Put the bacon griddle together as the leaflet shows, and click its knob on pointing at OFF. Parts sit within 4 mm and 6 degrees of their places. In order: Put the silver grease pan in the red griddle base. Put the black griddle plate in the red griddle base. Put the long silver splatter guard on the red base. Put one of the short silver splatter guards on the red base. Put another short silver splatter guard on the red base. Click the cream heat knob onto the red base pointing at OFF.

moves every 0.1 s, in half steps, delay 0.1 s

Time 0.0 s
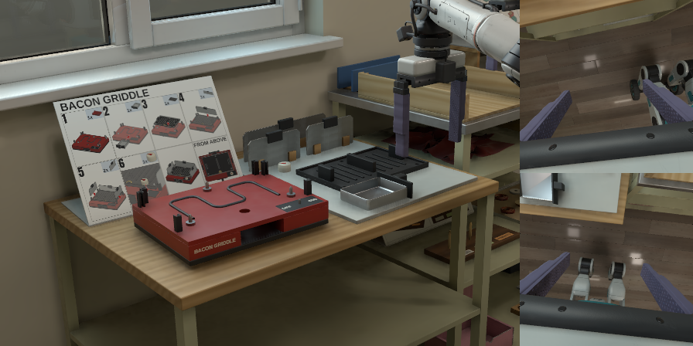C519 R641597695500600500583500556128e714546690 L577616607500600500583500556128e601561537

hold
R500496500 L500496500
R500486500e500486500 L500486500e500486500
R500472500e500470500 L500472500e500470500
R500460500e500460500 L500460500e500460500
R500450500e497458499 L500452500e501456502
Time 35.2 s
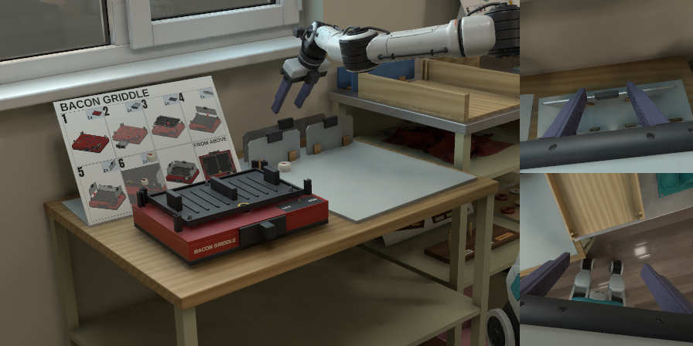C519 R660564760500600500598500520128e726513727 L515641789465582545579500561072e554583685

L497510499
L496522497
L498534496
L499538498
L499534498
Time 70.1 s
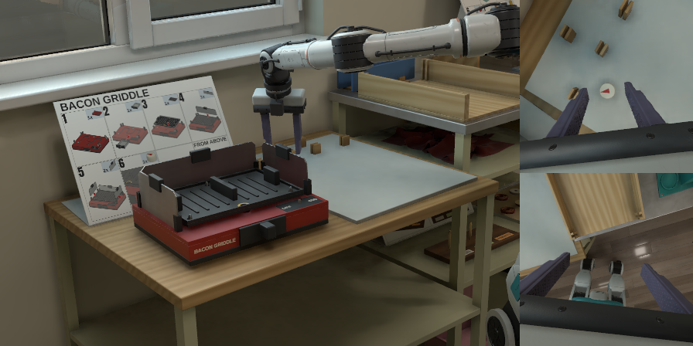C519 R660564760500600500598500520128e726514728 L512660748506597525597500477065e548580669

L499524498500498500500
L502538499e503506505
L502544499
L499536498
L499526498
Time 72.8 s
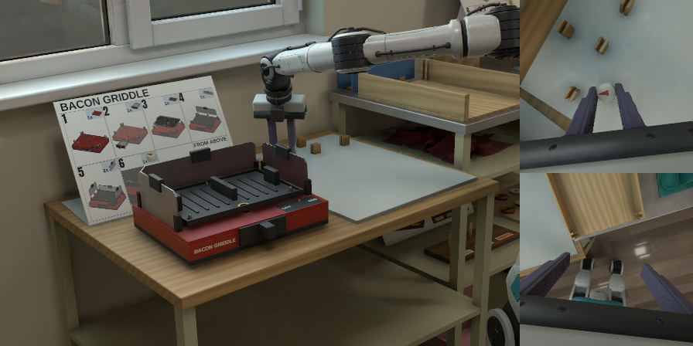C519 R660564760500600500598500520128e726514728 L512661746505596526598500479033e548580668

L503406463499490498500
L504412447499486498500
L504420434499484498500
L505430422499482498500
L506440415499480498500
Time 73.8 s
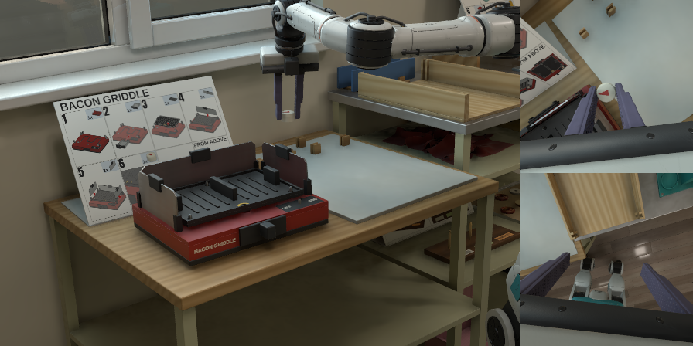C519 R660564760500600500598500520128e726514728 L514625704495596526599501516033e553568620

L507498393498474496500
L506506395499476498500e550502423
L506516395499476498500
L507526397499476498500
L506538402499476498500
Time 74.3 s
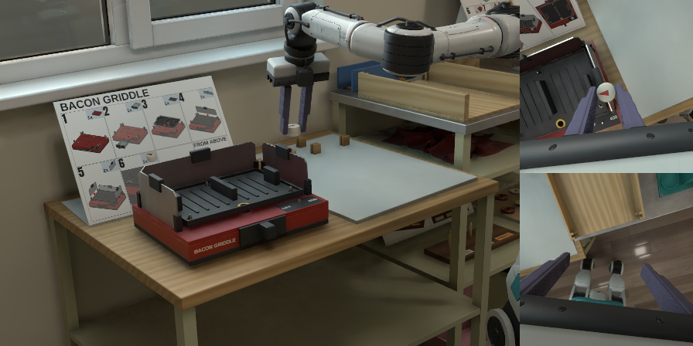C519 R660564760500600500598500520128e726513728 L515627677490596524593500537033e564568602

L505550409498478501500
L503562419498480501500e549514459
L503576437500484500500
L503580454500488500500
L501564475
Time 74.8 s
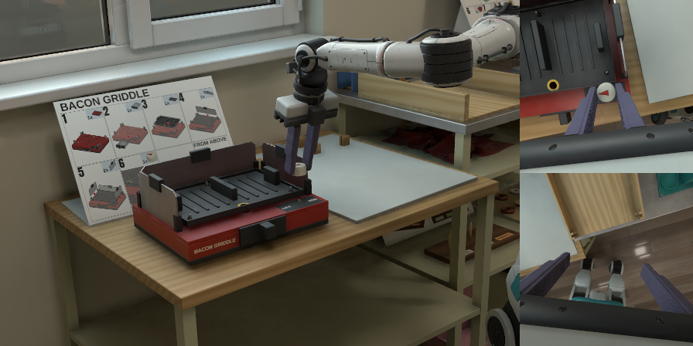C519 R660564760500600500598500520128e726514728 L517644656486597522584500554033e579570589

L500542491
L501520497
hold
hold
L499506498499498498500
L498516496
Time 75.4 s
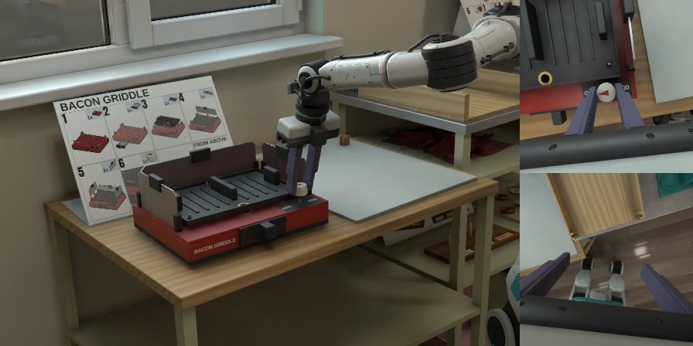C519 R660564760500600500598500520128e726514728 L517651653486597521584500555033e580572588

L499520498
L500520500
L500520500
L500520500
L500518500e502514499
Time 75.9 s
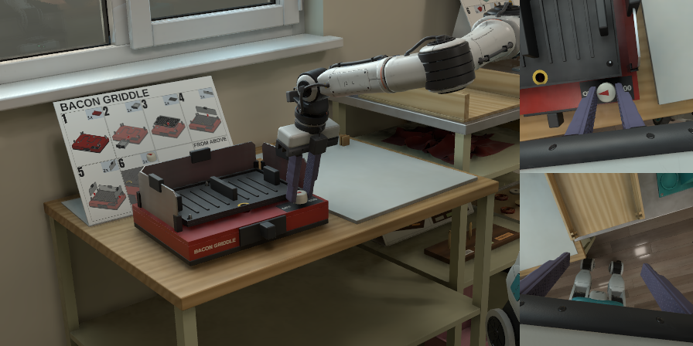C519 R660564760500600500598500520128e726514728 L517656653486597521583500556033e579573589

L499518498e500510500
L499520498
hold
L499514498
L499510498
L499504498
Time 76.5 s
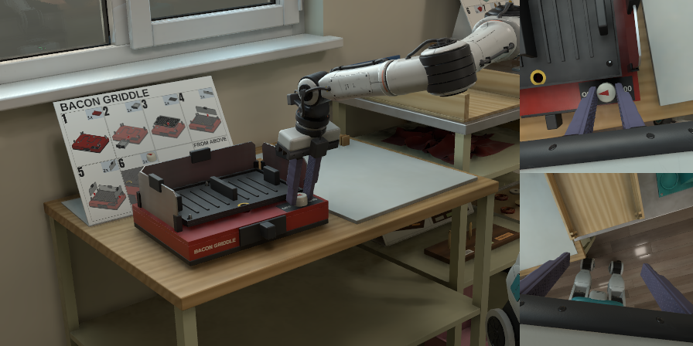C519 R661564760500600500598500520128e726514728 L517657653486597522583500556033e579574589

L499498498
L499494498
L499492498
L499490498
hold
hold
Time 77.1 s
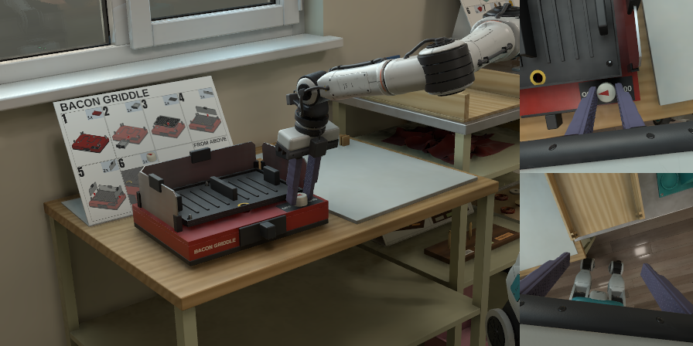C519 R660564760500600500598500520128e726514728 L517657653486597521583500556033e579573589

L499490498500500500510
L499490498500500500508
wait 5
L502496499500500500500
hold
hold
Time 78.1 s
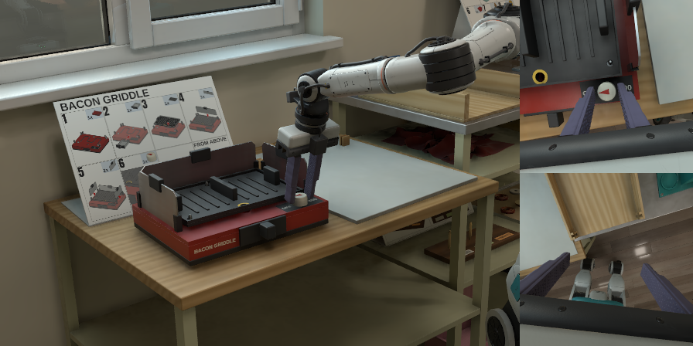C519 R660564760500600500598500520128e726514728 L517656653486597521583500556041e579573589

hold
L500486500
L500470500
L503448501
L509430500e513486490
L529426500
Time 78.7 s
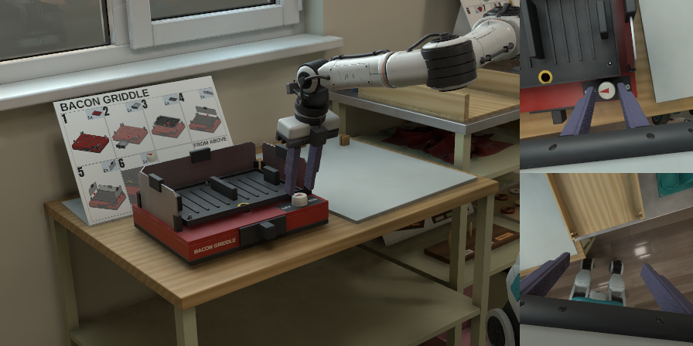C519 R660564760500600500598500520128e726514728 L517649653486597521583500556041e580571588

L547432500
L560442500
L563452503e537512480
L549466501e521582492
L529480501e502626510
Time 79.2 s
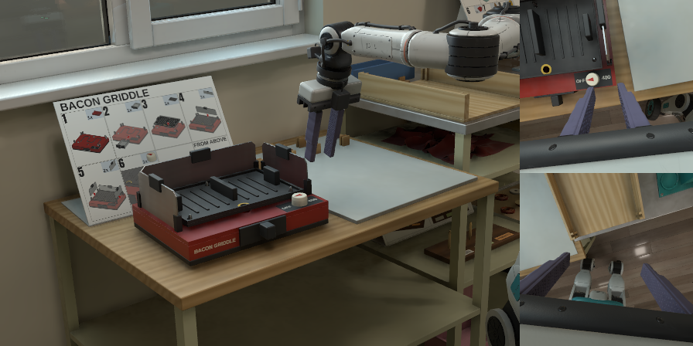C519 R661564760500600500598500520128e726514728 L530632653485597521583500556041e589568583

L516490501e492608521
L507496501e493554514
Le494516507
hold
hold
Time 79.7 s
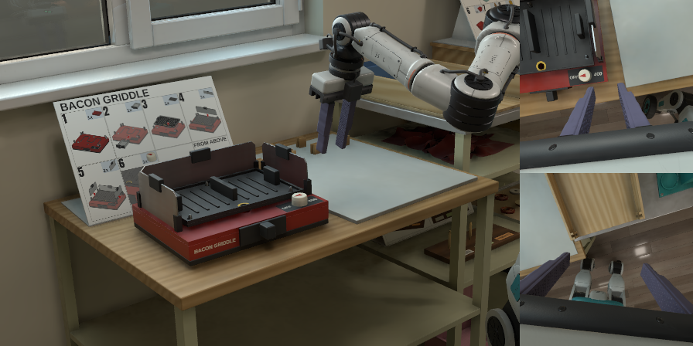C519 R660564760500600500598500520128e726514728 L534629653486597521583500556041e590589585

hold
hold
hold
hold
hold
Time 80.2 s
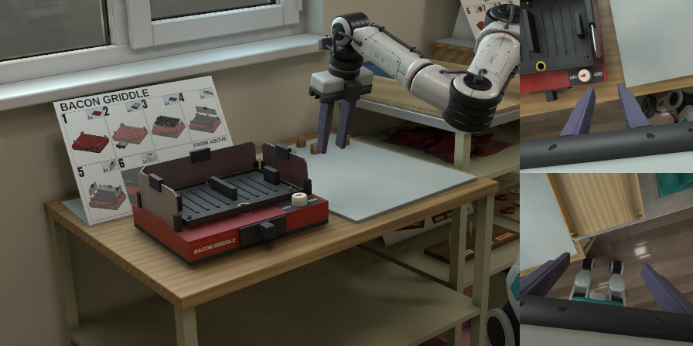C519 R660564760500600500598500520128e726514728 L534629653486597521583500556041e589589585

hold
hold
hold
hold
hold
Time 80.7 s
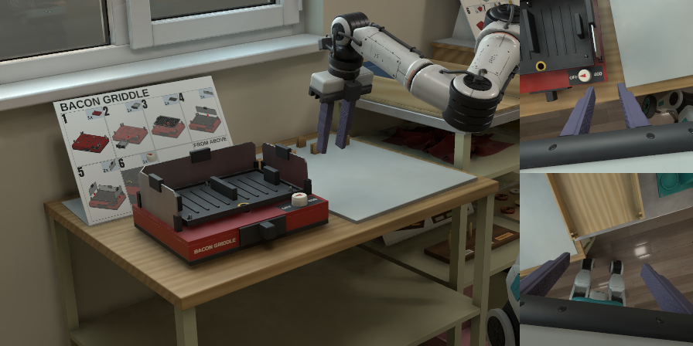C519 R660564760500600500598500520128e726514728 L534629653486597521583500556041e589589585

done
